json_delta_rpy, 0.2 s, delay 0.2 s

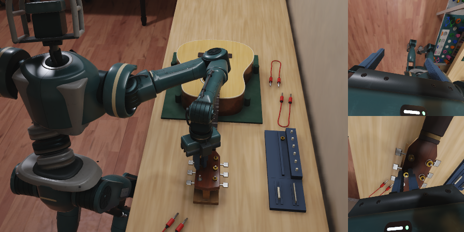R -93 -510 112, -1 0 -100, 63 -78 0, 13. L 308 281 344, 0 0 -100, 0 -100 0, 110. Base. Camera -1027 -720 1119, 73 23 -65, 28 -96 -2

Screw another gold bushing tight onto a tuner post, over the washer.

{"right": {"grip": 0.26}}
